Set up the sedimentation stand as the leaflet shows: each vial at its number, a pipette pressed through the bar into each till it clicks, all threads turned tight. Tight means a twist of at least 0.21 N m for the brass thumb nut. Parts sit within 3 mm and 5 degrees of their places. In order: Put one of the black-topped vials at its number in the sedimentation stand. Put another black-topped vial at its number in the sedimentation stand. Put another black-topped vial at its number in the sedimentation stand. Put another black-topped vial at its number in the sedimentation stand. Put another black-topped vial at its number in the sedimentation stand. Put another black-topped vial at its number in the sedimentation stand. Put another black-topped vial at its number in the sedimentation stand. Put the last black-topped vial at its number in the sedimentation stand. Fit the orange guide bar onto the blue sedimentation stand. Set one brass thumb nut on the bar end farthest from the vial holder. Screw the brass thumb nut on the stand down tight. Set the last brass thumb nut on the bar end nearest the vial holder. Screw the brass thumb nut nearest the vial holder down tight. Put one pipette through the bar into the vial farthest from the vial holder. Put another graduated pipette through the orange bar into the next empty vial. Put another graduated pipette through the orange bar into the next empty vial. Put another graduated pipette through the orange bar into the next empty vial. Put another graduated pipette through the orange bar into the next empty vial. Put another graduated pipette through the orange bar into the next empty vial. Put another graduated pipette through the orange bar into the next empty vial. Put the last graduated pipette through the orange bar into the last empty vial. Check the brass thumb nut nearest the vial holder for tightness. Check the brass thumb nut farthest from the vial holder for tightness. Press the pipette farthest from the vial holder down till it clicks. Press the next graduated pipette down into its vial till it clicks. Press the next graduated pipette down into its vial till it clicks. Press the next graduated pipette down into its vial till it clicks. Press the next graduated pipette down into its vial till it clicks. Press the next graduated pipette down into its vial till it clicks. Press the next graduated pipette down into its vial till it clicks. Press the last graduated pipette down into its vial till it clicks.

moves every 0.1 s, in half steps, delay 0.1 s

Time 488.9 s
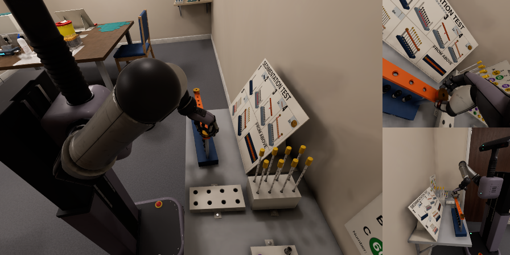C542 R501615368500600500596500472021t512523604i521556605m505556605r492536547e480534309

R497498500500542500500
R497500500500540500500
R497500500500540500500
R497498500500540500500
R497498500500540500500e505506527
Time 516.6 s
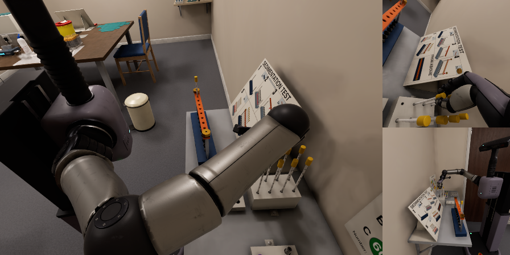C542 R546601332500600500556500583007t513526605i521545606m505546606r492534555e475558268

Rt501513496i498497498m500495497r500500497
hold
R498494501t501509498i499497499m499496498
R498476501r500500498
R498454501r500500498
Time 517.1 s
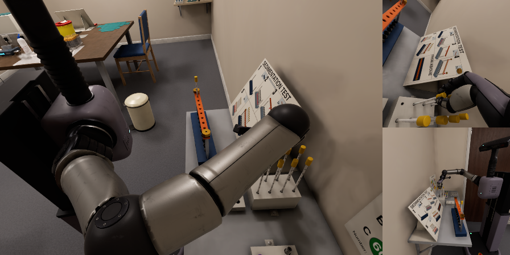C542 R546600331500600500556500583005t513529604i520546605m505547605r492534552e475558268

R497432503i499496498r500500498
R497416503
R497406503t500508497r500500498e500476513
R498402504
R497400508
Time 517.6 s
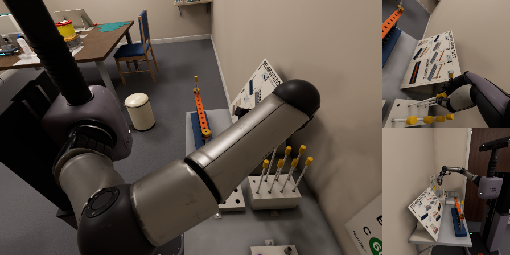C542 R546586331500600500556500583005t513529604i520546605m505547605r492534549e474553270

R490400519500504500500r500501498
R474400546500508500500
R457406576500512500500
R443418602500516500500
R432432620500520500500r500501499e489440546
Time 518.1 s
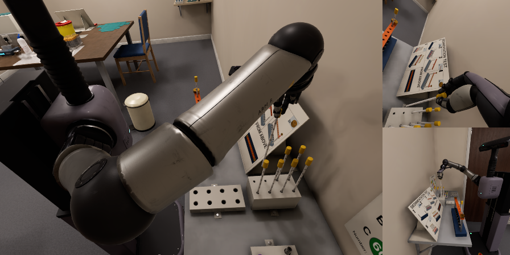C542 R541568340500600500560500580005t513529604i520546605m505547605r492535547e474544276

R427446629500524500500e488438553
R424456632500526500500t500509497m500495498e486438560
R423464635500526500500t500510497i499495499e482434571
R422470636500526500500t500511496i499494498m500494497e480434581
R420474637500526500500e476436589
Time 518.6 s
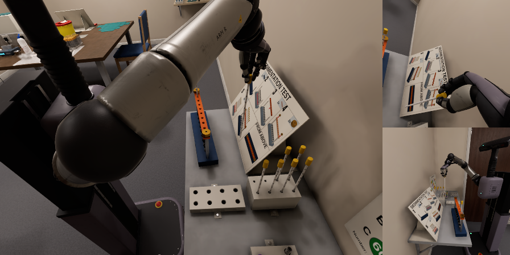C542 R529560362500600500571500570005t512529604i520546605m505547605r492536546e472535285

R420476637500526500500t501512496m500493497e474440599
R420478637502526499500e471444607
R420478637502524499500e468450612
R420478637502522499500e467458618
R420480637500518500500e465468622
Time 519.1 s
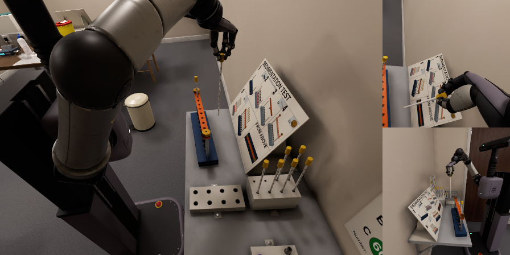C542 R513555390500600500583500556004t512529604i520546605m505547605r492536546e465521308

R420484637500514500500e467480624
R423492638e468490622
R428510631e473502616
R437528617
R454544585
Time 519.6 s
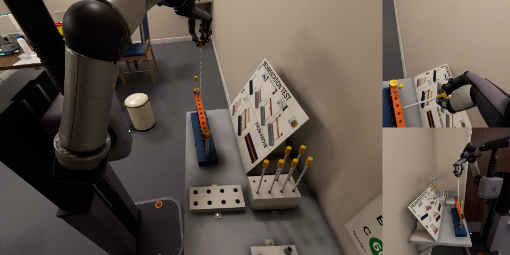C542 R499554415500600499586500551004t512529604i520546605m505547605r492536546e460519330

R473546552
R488536523
hold
hold
hold
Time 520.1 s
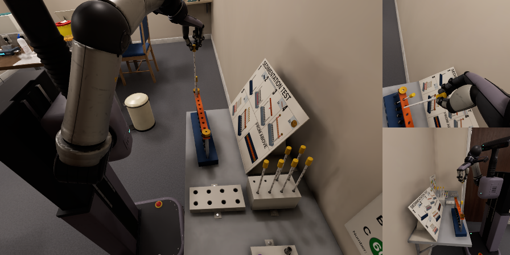C542 R496561422500600500586500551004t512529604i520546605m505547605r492536546e458520336

R498500501
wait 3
R500500500
hold
hold
R500500497500500497500
R499502496499500493500
R499504496499500490500
R499506498
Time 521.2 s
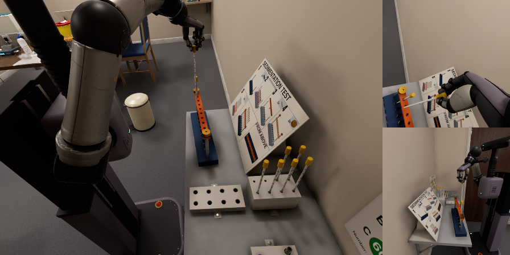C542 R496561421502600500586499551004t512529604i520546605m505547605r492536546e458520335

R500508500
R500508500
R500510500
R498510501
R498510501
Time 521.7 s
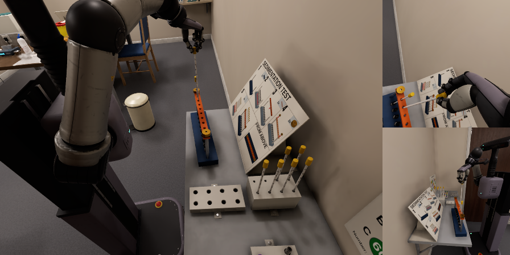C542 R496562421504600499586496551004t512529604i520546605m505547605r492536546e457519335

R498512501
R500512500
hold
hold
hold
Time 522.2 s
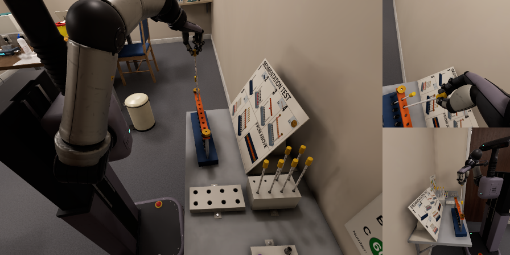C542 R496565421505600499586496551004t512529604i520546605m505547605r492536546e457519335

hold
hold
R497518500
R498540501
R498572501e507504505
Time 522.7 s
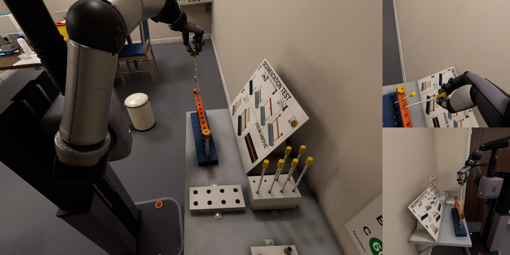C542 R496565421504600500586496551004t512529604i520546605m505547605r492536546e457519335

R498596501e508506509
R500614500e519512513
R499620498e523518517
R499610498e520518520
R497592500e513516521
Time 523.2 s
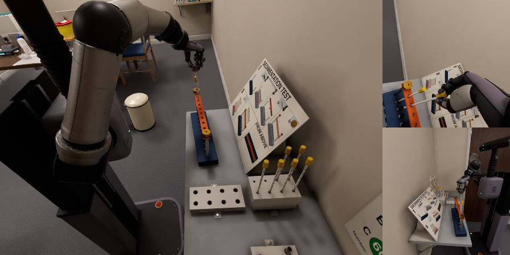C542 R496584421505600499586496551004t512529604i520546605m505547605r492536546e460522338

R497566500t502511496m500492496
R498540501
R500520500
R500508500
hold
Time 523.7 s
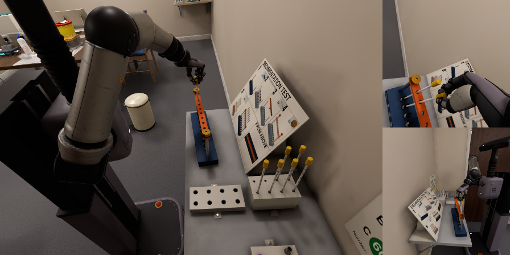C542 R495595421504600500586496551004t513529604i520546605m506546605r492536546e461523340

hold
hold
Rt500506498i499498499m499496498
R500500500t499500500i500501500m500500501
Rt500499500i500502500m500502500
Rt500497500i500503500m501503500
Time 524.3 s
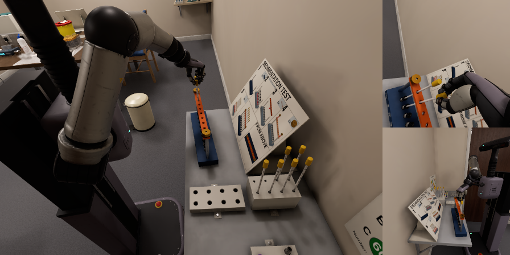C542 R496595421505600500586496551007t513528604i520547605m506547606r492536546e461523340

Rt500496500i500504500m500504499
Rt500493500i500509500m500509500r500499502
Rt500495500r500499504
Rt500498500r500499504
Rr500499505
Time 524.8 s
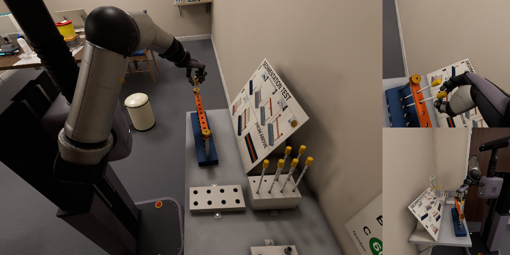C542 R496595421504600499586496551021t513522604i520555605m506556605r492535549e461523340

R500494500r500499505
R499478498
R502458493r500500503
R518440472
R535430446
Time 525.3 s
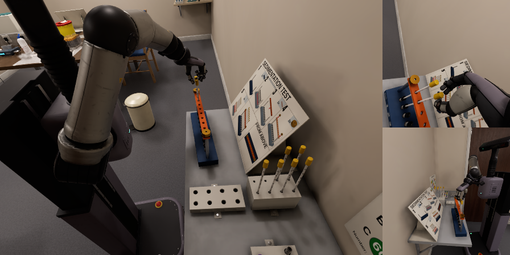C542 R496591420505600499586496551022t513522604i520557605m506557605r492534555e461522338

R555438413e523486407
R571456389e528492391
R579478374e530500385
R585492369e527508384
R584502367e525516386
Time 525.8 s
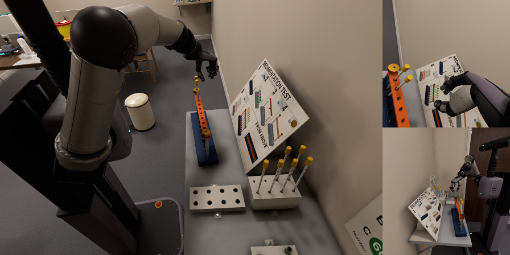C542 R509583401505600500586496551022t513522604i520557605m506557605r492534556e465521319

R584508367500498500500e525524386
R584512367498490501500e527536381
R584512367500484503500e530550379
R585512369500476503500e530564379
R585510369498472504500e531576383
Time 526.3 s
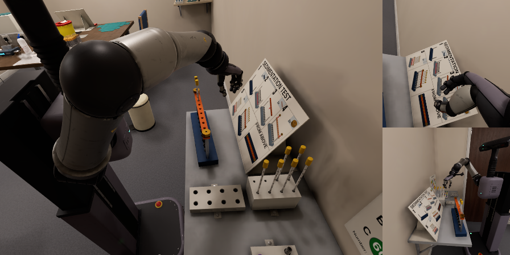C542 R525584376503600500582497557022t513522604i520557605m506557605r492534556e471528296

R586508367498468504500e528584394
R586508367498466504500e525586407
R586512367498468504500e521584424
R585516369498470501500e519578439
R585526372498476501500e518572453
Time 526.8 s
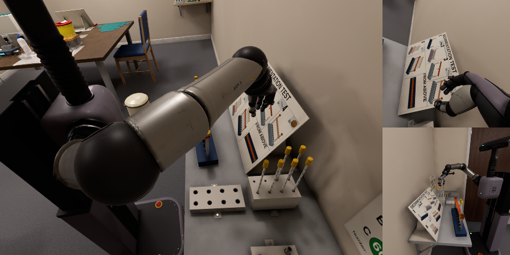C542 R540586354501600500570499571022t513522604i520557605m506557605r492534556e475540281

R580538378498482501500
R567554400
R551566424
R530566455
R514558477
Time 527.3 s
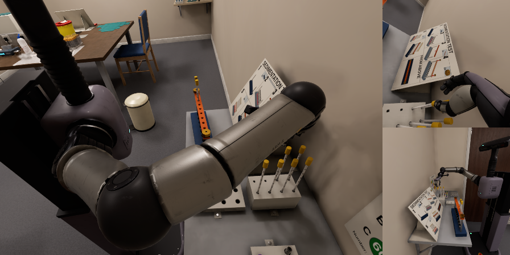C542 R553595333499600500563500578022t513522604i520557605m506557605r492534556e478552274

R505538493
hold
hold
hold
hold
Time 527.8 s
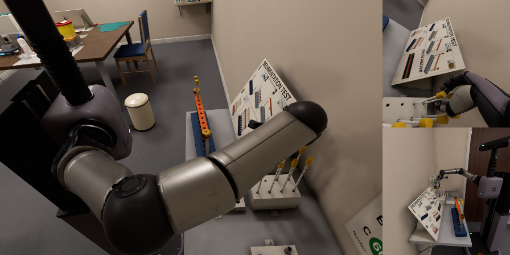C542 R555601331500600500563500578022t513522604i520557605m506557605r492534556e479555273

hold
hold
hold
R497498503
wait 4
R498498504t500503500i500497500m500495500
Rt500504500i500496500
Ri500496500m500495500
Rt500503500i500496500m500494499
Rt500503500i500496500m500494500
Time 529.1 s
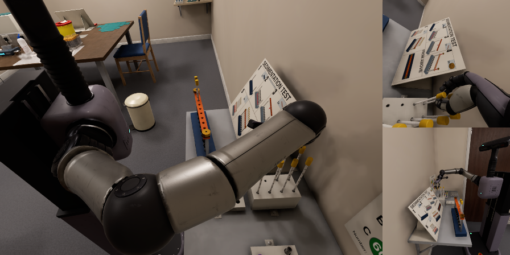C542 R555601332500600500563500578014t513526604i520553605m506552605r492534556e479555274

Ri500496500
Rt500503500i500495500m500495500
Rt500498500i500495500m500500499
Ri500495500
Ri500495500m499501499
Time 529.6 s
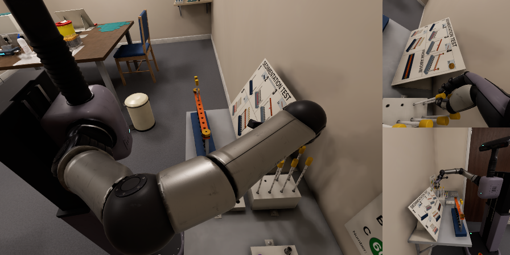C542 R555601332500600500563500578009t513526604i520546606m506548605r492534556e479555274

Rt500504499i499499499m499497499
Rt500509498i499498498m499495499r500500498
Rm500495499
Rt501508498i499497498m500495498r500500497
R498494501t500507498i499497499
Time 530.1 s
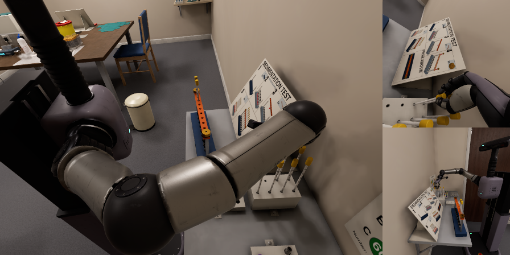C542 R555601332500600500563500578005t513528604i520545604m505547605r492534554e479555274

R498478501r500500498
R497456503r500500498
R497432503t500508498m500495498r500500498
R497416503
R497408503r500500498
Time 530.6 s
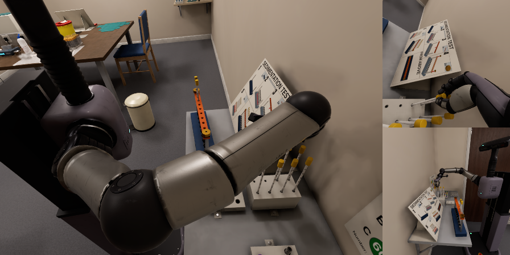C542 R555593332500600500563500578005t513528604i519545605m505547605r492534551e478553275

R498404501r500500498e497476515
R495402507t500509497m499494497
R489400515500502500500r500501498
R472400538500506500500
R451404566500508500500i499496499
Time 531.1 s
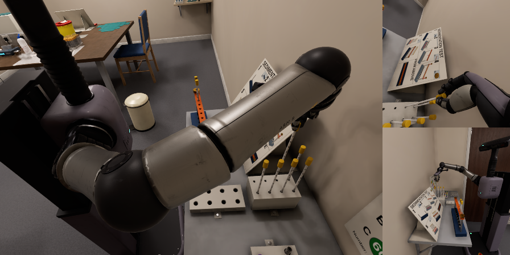C542 R554575333500600500564500577004t513529604i519545605m505546605r492535548e478547278

R434416592500512500500m500493497r500501499
R422430609500514500500t499509497
R416448620500516500500e476446537
R413458623500516500500t499511496
R411466627500518500500
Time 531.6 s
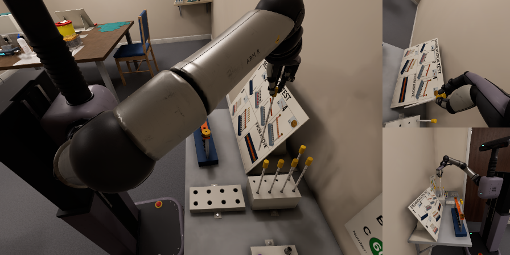C542 R540562352500600500570500571004t513529604i519545605m505546605r492536547e473536285

R411470627500518500500t500511497m500493496
R410474628500520500500t500510497
R407478628500520500500e469446574
R408478627500520500500
R408478627500518500500
